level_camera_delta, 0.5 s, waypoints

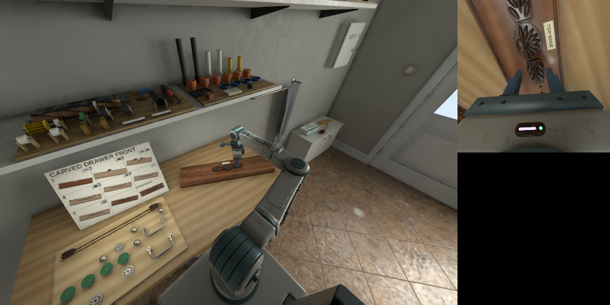R 46 697 687, 0 100 0, -6 0 100, 49. Base. Camera 763, 0 67 75, 100 0 0

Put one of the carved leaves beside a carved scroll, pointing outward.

R334479395500481500492 B500500500
